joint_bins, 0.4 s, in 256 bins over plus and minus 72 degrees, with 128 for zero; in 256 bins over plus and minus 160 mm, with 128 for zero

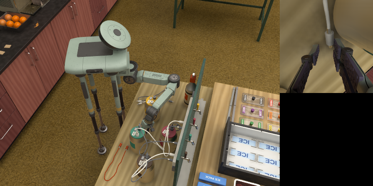R joints 12 92 87 117 80 77 -63, 308 -442 28, -26 -12 -96, -87 -40 29, 30. Torso joints 539. Base. Camera 297 -1617 1822, 0 67 -75, 100 -4 -4

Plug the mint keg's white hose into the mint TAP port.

133 138 132 130 134 135 119 65 128 128 128 128
